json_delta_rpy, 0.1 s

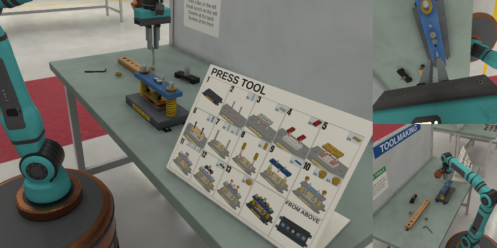R 320 -354 1103, 1 1 -100, -92 40 0, 12. Base. Camera -568 -1053 1418, 74 47 -48, 54 -84 3

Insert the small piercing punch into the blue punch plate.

{"arm": {"position": {"x": -0.5, "y": -0.5, "z": -9.3}, "grip": 0.06}}
